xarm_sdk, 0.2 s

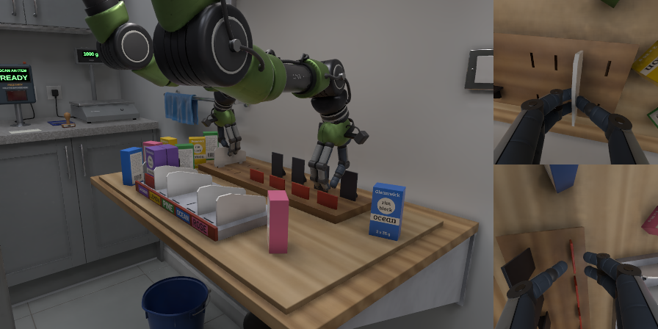R 566 -120 92, -13 0 -99, -99 0 13, 23, tips 0 -21 145, 12 20 147, -12 20 147. L 616 331 82, 14 -13 -98, 1 99 -13, 0, tips 0 7 145, 12 -8 146, -12 -8 146. Base. Camera -72 -621 338, 60 76 -25, 78 -62 0
right.set_servo_cartesian([566.3, -120.4, 92.4, 172.3, 0.2, -90.0])
right.set_gripper_position(158)
right.move_thumb(0.0, -21.0, 145.3)
right.move_index(11.5, 19.6, 146.7)
right.move_middle(-11.5, 19.6, 146.7)
left.set_servo_cartesian([616.4, 331.5, 82.0, -172.2, 8.2, -179.6])
left.set_gripper_position(0)
left.move_thumb(0.0, 6.9, 144.5)
left.move_index(11.5, -8.2, 146.1)
left.move_middle(-11.5, -8.1, 146.4)
base.move(0.0, 0.0, 0.0)

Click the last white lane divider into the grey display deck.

right.set_servo_cartesian([566.6, -120.3, 92.6, 172.3, 0.2, -90.0])
right.move_thumb(0.0, -21.2, 145.4)
right.move_index(11.5, 19.9, 146.8)
right.move_middle(-11.5, 19.9, 146.8)
left.set_servo_cartesian([607.7, 319.4, 109.9, -171.5, 8.1, -178.0])
left.move_thumb(0.0, -28.9, 116.4)
left.move_index(11.5, 22.5, 127.4)
left.move_middle(-11.5, 23.5, 126.7)
base.move(-0.1, 0.1, 0.0)
